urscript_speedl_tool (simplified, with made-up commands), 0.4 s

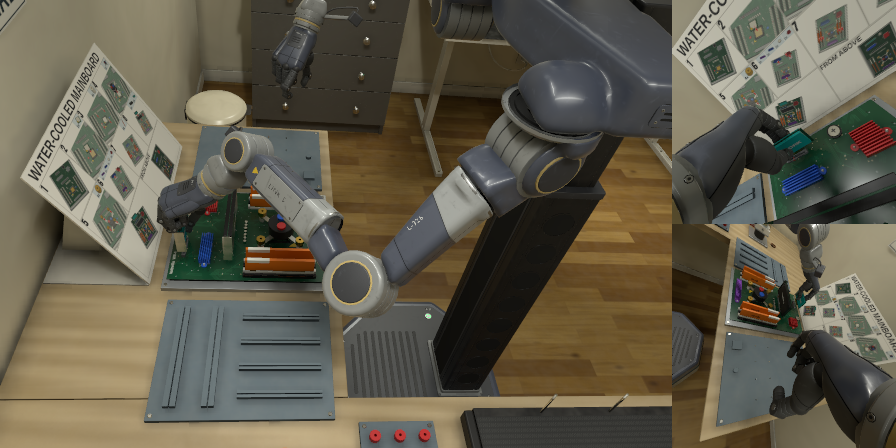R -22 663 1052, 0 100 0, -45 0 -90, 32, tips 15 15 109, 16 80 109, 6 44 74, -10 40 66, -21 39 60. L -216 758 697, -6 100 0, 100 6 6, 1, tips 15 -39 123, 24 -55 125, 6 -55 125, -10 -43 56, -22 -42 51. Base. Camera 825, 8 72 69, 99 -10 0

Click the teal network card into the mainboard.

right: speedl(in_tool([0.000, 0.000, 0.000, 0.00, 0.00, 0.00]), a=5)
right: rq_move(170)
right: set_thumb([0.000, 0.000, 0.000])
right: set_index([0.000, 0.000, 0.000])
right: set_middle([0.000, 0.000, 0.000])
right: set_ring([0.000, 0.000, 0.000])
right: set_little([0.000, 0.000, 0.000])
left: speedl(in_tool([0.000, 0.001, 0.014, 0.00, 0.00, 0.00]), a=5)
left: rq_move(255)
left: set_thumb([-0.002, 0.001, 0.003])
left: set_index([0.000, 0.000, 0.000])
left: set_middle([0.000, 0.000, 0.000])
left: set_ring([0.000, 0.000, 0.000])
left: set_little([0.000, 0.000, 0.000])
set_base([0.000, 0.000, 0.000])
